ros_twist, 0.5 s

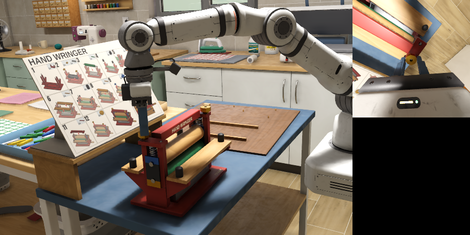R 447 578 221, 0 1 -100, -66 75 0, 31. Base. Camera -148 1259 528, 56 -77 -30, -82 -57 -6

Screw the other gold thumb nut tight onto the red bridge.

twist: {linear: {x: 0.000, y: 0.000, z: -0.001}, angular: {x: 0.00, y: 0.00, z: -0.60}}
gripper: {position: 0.025}
cmd_vel: {linear: {x: 0.000, y: 0.000}, angular: {z: 0.000}}
